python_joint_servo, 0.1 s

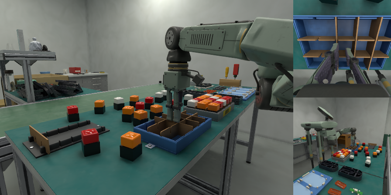R joints -110 105 66 129 -116 -98 -25, 475 222 66, 0 1 -100, 2 -100 -1, 17. Torso joints 521. Base. Camera 189 689 241, 65 -73 -21, -74 -67 0
arm.servo_j([-1.923, 1.833, 1.157, 2.250, -2.028, -1.712, -0.435])
arm.gripper.move(0.017)
torso.move(0.521)
base.move(0.000, 0.000, 0.000)

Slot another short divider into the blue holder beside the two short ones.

arm.servo_j([-1.919, 1.848, 1.115, 2.219, -2.065, -1.741, -0.429])
